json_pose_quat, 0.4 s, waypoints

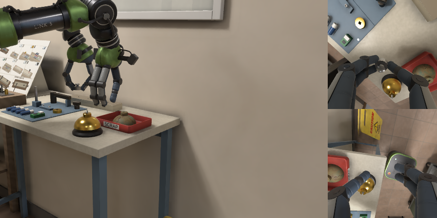R 476 -257 1020, -8 0 -100, -90 -42 7, 50, tips 0 -34 145, 12 32 146, -12 33 147. L 556 37 1004, -8 6 -99, 79 -60 -10, 16, tips 0 17 145, 12 -15 146, -12 -16 146. Base. Camera 11 -927 1196, 70 68 -24, 70 -71 4
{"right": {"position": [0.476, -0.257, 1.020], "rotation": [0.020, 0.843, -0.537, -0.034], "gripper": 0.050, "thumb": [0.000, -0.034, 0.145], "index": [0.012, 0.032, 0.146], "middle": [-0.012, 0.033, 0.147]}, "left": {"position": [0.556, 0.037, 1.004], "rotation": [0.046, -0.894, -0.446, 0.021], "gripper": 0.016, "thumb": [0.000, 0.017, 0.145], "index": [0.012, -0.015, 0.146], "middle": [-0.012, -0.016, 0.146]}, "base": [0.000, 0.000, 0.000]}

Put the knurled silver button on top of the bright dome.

{"right": {"position": [0.459, -0.355, 1.033], "rotation": [0.024, 0.765, -0.643, -0.026], "index": [0.012, 0.033, 0.146]}, "left": {"position": [0.519, -0.067, 0.990], "rotation": [0.048, -0.939, -0.340, 0.019], "gripper": 0.001, "thumb": [0.000, 0.003, 0.140], "index": [0.012, -0.006, 0.143], "middle": [-0.012, -0.001, 0.140]}}
